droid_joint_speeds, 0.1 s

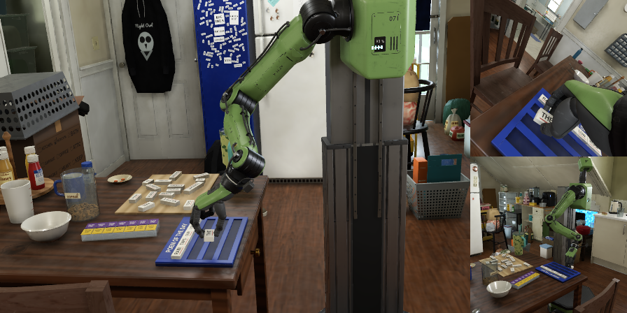R joints -27 44 101 -82 107, 257 -509 79, -3 -8 -100, 1 -100 8, 21, tips 15 29 125, 24 65 125, 6 65 125, -10 43 55. Torso joints 815. Base. Camera 1506 -398 653, -96 -2 -28, 0 100 -7

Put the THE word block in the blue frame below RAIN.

[0.35, -0.06, -0.61, 0.07, 0.09, 0.93, 0.000, 0.000, 0.000, 0.000, 0.000, 0.000, 0.000, 0.000, 0.000, 0.000, 0.000, 0.000, 0.000, 0.000, 0.000, 0.00]
